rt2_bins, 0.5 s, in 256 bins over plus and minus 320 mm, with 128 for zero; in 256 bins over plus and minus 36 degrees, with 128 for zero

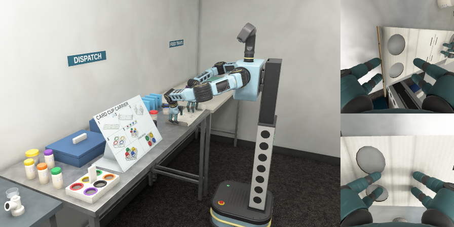R 462 -117 857, 1 -4 -100, 0 100 -4, 58, tips 19 -38 120, 19 37 119, -19 37 119, -19 -38 120. L 463 207 899, 0 -50 -87, 0 -87 50, 60, tips 19 38 120, 19 -39 120, -19 -39 120, -19 38 120. Base. Camera -179 1818 1530, 37 -87 -32, -92 -40 0

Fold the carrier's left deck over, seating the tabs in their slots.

0 128 128 128 128 128 128 112 128 128 128 128 129 129 128 129 128 128 128 128 128 117 126 128 128 128 119 128 128 128 128 128 128 128 128 128 128 128 128 128 128 128
